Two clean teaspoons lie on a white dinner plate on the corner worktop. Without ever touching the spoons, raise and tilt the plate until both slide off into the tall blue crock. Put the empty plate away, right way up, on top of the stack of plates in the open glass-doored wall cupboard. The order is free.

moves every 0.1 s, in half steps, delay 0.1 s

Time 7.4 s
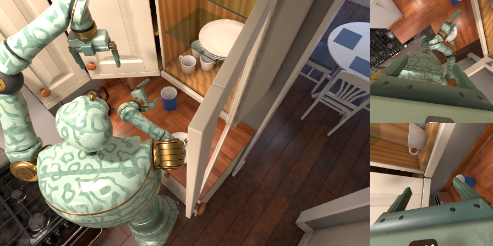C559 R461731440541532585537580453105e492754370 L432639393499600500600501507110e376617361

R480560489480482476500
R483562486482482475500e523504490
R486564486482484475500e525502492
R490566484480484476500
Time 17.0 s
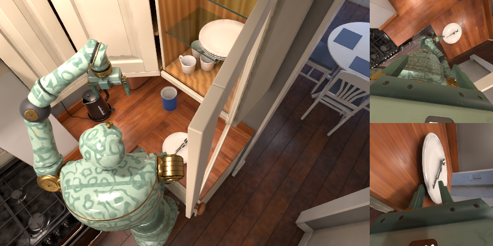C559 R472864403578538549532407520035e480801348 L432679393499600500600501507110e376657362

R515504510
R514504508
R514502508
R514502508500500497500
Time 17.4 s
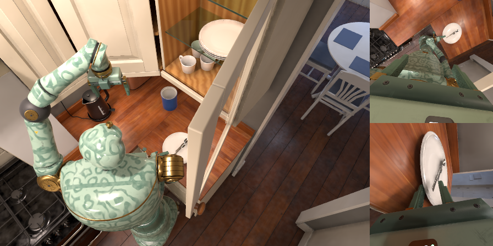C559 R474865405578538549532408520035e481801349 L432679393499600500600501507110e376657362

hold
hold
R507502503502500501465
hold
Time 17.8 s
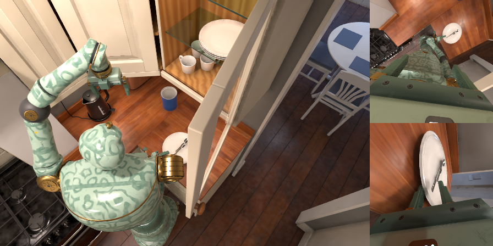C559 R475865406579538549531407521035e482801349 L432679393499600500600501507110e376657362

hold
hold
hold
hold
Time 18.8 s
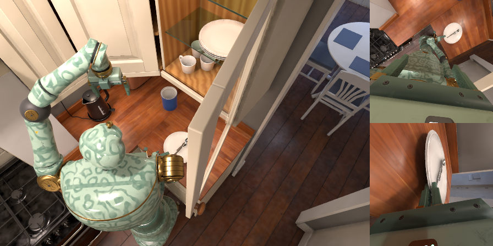C559 R476865406579537549531407520005e482801349 L432679393499600500600501507110e376657362

hold
hold
R496494502499498502500
R492488507
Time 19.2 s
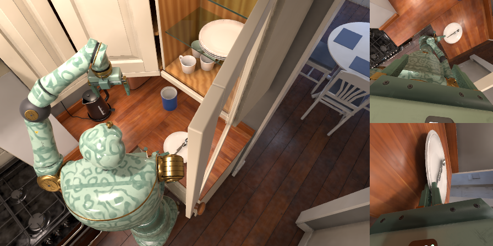C559 R476865406579536549531407519005e481801350 L432679393499600500600501507110e376657362

R489478517499494502500
R483468527500490500500
R476464540500486497500
R469464552501482496500e499494527
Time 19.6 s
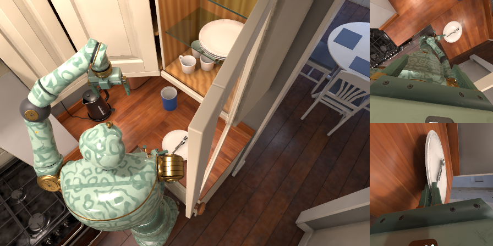C559 R474861410576541551533409523005e484801349 L432679394499600500600501507110e376657362

R461472561500476497500
R457480566497472497500
R455484569497472497500
R455484569498472499500
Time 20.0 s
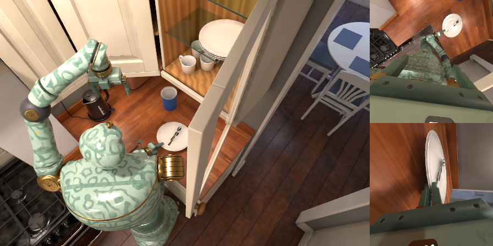C559 R466856423565544562529410532005e485800355 L432679394499600500600501507110e376657362

R458484561498474499500
R464486551500478497500
R473488537501484496500
R484492523503490497500e495492519
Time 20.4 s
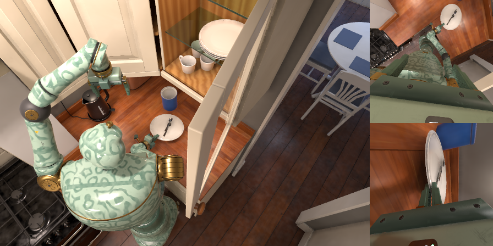C559 R457854436551547572523412542005e483798361 L432679394499600500600501507110e376657362

R494494511
hold
hold
R500494497505500497500
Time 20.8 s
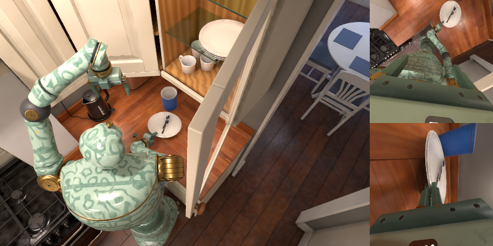C559 R455854440548548574521412543005e483797363 L432679394499600500600501507110e376657362

hold
R498496499505500497500
hold
hold
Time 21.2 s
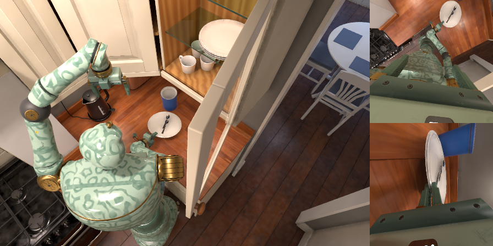C559 R454854440548547574520412542005e482797363 L432679394499600500600501507110e376657362

R501496498
hold
R504496498
hold
R503494500505500497500
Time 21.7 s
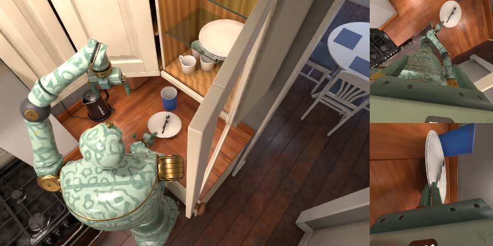C559 R455854440548547574520412542005e483797363 L432679394499600500600501507110e376657362

hold
hold
hold
R500492497 L500496497
R500484497e503488500 L500486497e500488500
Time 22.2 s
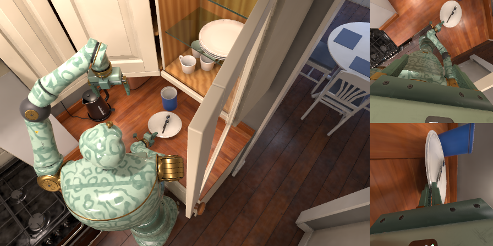C559 R455853440548546575520411542005e483797363 L432679394499600500600501507110e376657362

R500472500e501474498 L500474497e500474500
R500458500e501464498 L500462497e501462498
R500448497e504462498 L500452497e504458495
R498446499e504458498 L500448497e501456498
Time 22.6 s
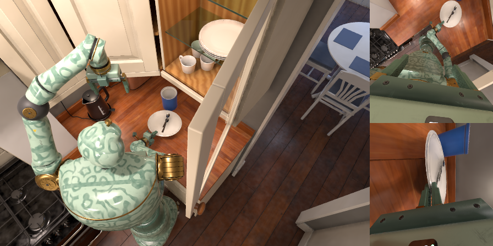C559 R455848440548546575520411542005e483793363 L432674394499600500600501507110e376652361

R500450500e501456498 L500450497e500456500
R500450500e501458498 L500454500e499456502
R498452499e501458498 L500456500e500458500
R498452499e501458498 L500454500e500456500
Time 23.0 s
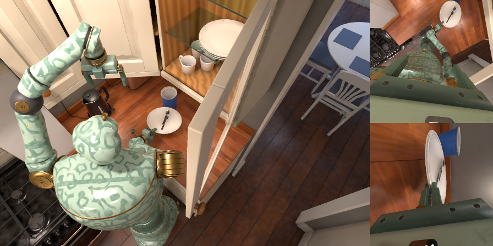C559 R455837440548546575520411542005e484783363 L432663393500600500600500508110e377642361

R498450499e501458498 L498452499e498456499
R501450498e501458498 L500452497e498456499
R501454498e501456498 L500454497e500456500
R500452500e501456498 L500454500e500456500
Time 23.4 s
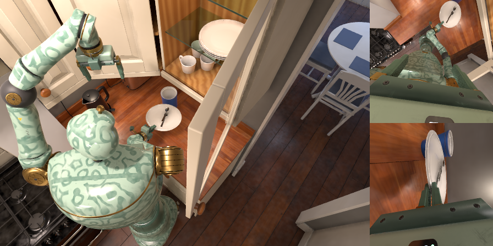C559 R455827440548546575520411542005e484773363 L432653393500600500600500508110e377632361

R498450499e500456500 L500454500e500458500
R498456499e498456499 L500460497e500458503
R500468500e494460501 L500470497e495464506
R501482498e497476500 L500484497e495480506
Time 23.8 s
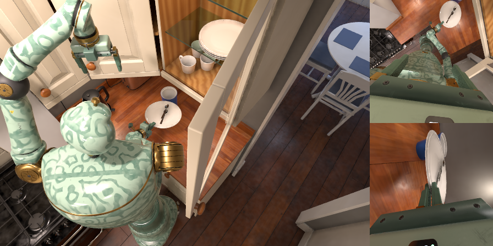C559 R455818440548546575520411542005e483763363 L432644394499600500600501508110e377623361

Re500494500
hold
hold
R500494500
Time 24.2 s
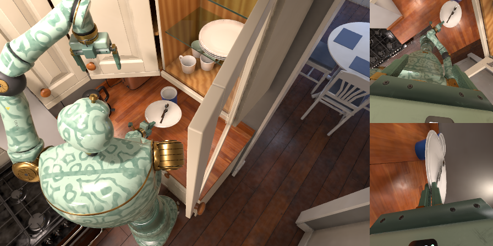C559 R455817439548546575520411542005e483760363 L432642394499600500600501507110e376620362

hold
R503494505504498498500
R509492515504494498500
R519490528503490497500
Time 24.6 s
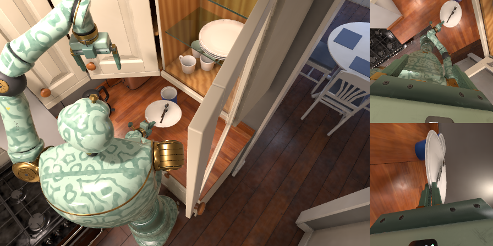C559 R455816440547546575520411542005e483760363 L432642393499600500600501507110e376620362

R524488537503486497500
R524482537497488497500
R518474532491492498500
R511468524486496499500
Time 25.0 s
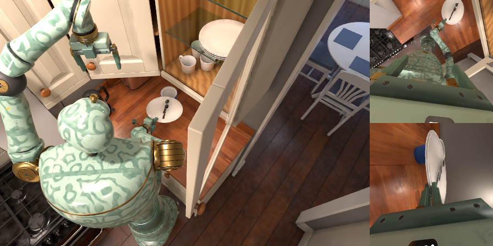C559 R460815447540549577516413547005e490759365 L432642394499600500600501507110e376620362

R508462519481498498500
R509458518480498499500
R510456516482496501500
R515454517483494499500e523478532
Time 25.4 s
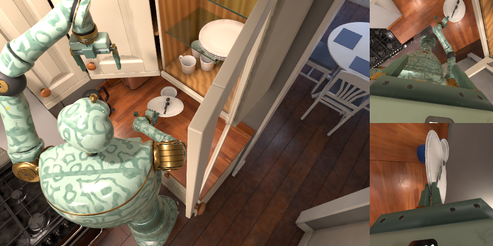C559 R462808452537563568516423562005e495757370 L432642393499600500600501507110e376620362

R513456518483494496500e521474535
R514456521483494496500e512476533
R511458522483494499500
R512458523484494497500
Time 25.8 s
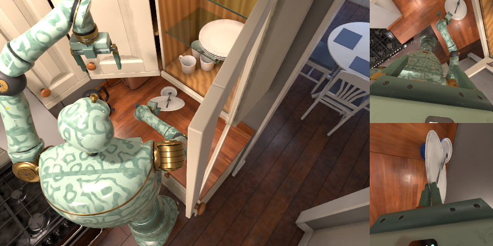C559 R465800456534575557513436576005e499752377 L432642394499600500600501507110e376620362

R518462525482492493500
R530466527484488487500e500480526
R540470527487482482500e497490513
R544474528489478476500e492494509
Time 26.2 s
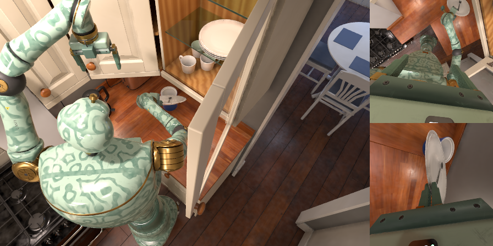C559 R469792462533582547506449586005e500746384 L432642394499600500600501507110e376620362

R542476531490476474500e492492514
R535482530491476472500e495486516
R529484531495478471500e499480520
R525484530498478470500e499482520
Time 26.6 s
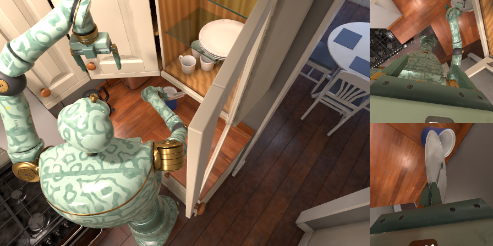C559 R478788469540581544482460590005e498744386 L432642393499600500600501507110e376620362

R520486529498476470500e499486514
R515486530497474472500e495486516
R508484532496474473500e491484518
R502484532494476475500e480486515
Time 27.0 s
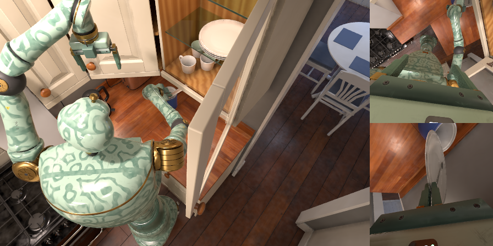C559 R483786476547573549458470586005e498740390 L432642394499600500600501507110e376620362

R496484533494476475500e471490510
R493486531496474473500e474492510
R490488528497474472500e478488511
R490488525499474473500e483490512
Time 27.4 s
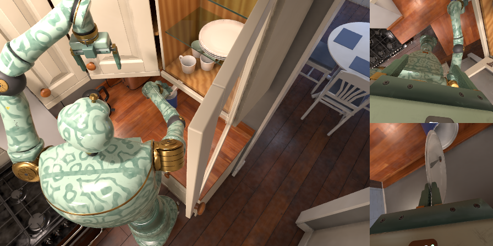C559 R483784484550568554438485577005e493737393 L432642394499600500600501507110e376620362

R487490523500474474500e484494507
R485494519500474474500e485498503
R482496516501474473500
R477494512501476473500
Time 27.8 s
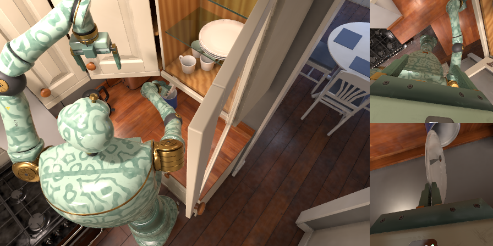C559 R480783489551560562422501563005e489735395 L432642394499600500600501507110e376620362

R476494511501478473500
R471494510500478472500
R469496506498478470500
R466498504498478470500
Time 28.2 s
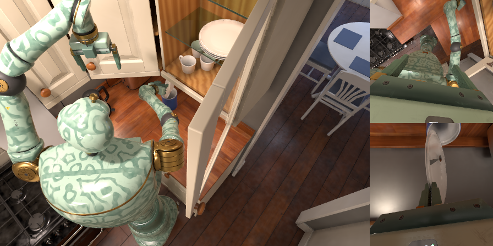C559 R475783492550551570414519547005e484735395 L432642394499600500600501507110e376620362

R466500501499480469500
R470502496500482472500
R477500497502486478500
R487500497502492488500
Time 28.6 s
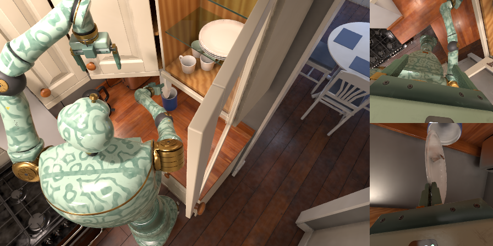C559 R468784493549542577414539533005e478734394 L432642394499600500600501507110e376620362

R495498496
hold
hold
hold
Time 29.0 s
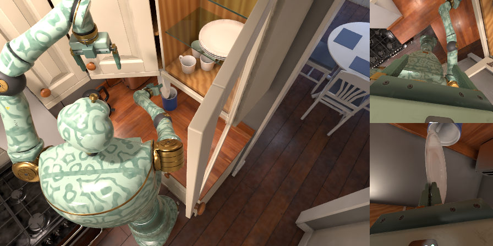C559 R467784493548541578415544529005e477734394 L432642394499600500600501507110e376620362

hold
hold
R497494497
hold
hold
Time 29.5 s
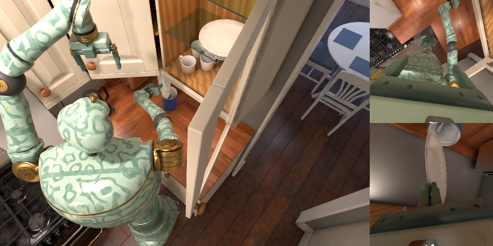C559 R466784493548541578415544529005e477734394 L432642394499600500600501507110e376620362

R500496497
R499496489506500502500
R496498479511500506500
R495502462517502511500
